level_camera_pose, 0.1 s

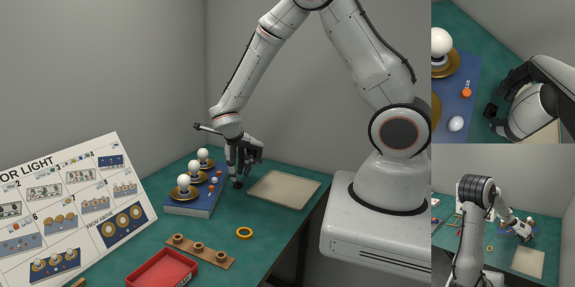R 77 539 1037, 0 100 0, 52 -1 86, 46, tips 21 33 177, 34 100 178, 8 100 178, -14 57 94, -30 56 85. Base. Camera 594, 0 37 93, 100 1 0
R519635509500600500552499586046t500500500i500500500m500500500r500500500l500500500 B500500500

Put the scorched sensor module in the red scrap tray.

R518638510500600501552499586047
